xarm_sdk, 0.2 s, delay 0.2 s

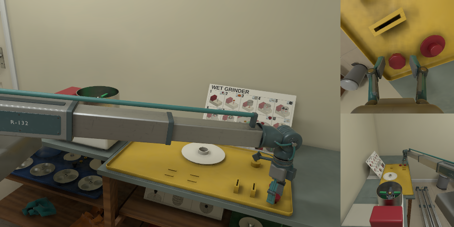R 1008 228 30, 1 0 -100, 58 81 0, 56. Base. Camera 722 -640 654, -11 92 -37, 99 14 5
arm.set_servo_cartesian([1008.0, 228.2, 30.0, 179.8, 0.4, 144.3])
arm.set_gripper_position(499)
base.move(0.0, 0.0, 0.0)

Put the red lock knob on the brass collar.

arm.set_servo_cartesian([1007.9, 228.2, 30.0, 179.8, 0.4, 144.3])
arm.set_gripper_position(2)
